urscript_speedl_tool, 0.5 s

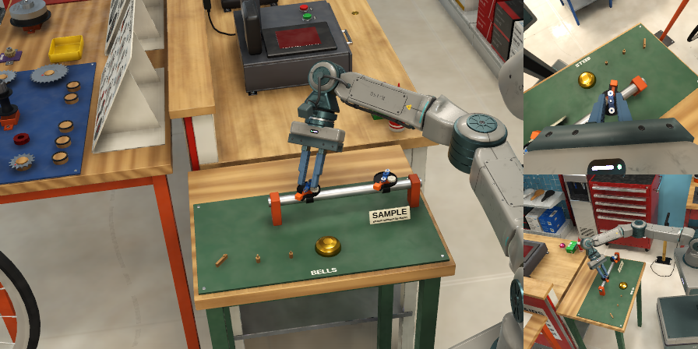R 25 977 1255, -25 80 -55, -91 0 41, 19. Camera 1080, -5 60 80, 100 8 0

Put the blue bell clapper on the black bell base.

speedl(in_tool([0.056, -0.034, -0.002, -0.15, -0.34, 0.26]), a=5)
rq_move(108)
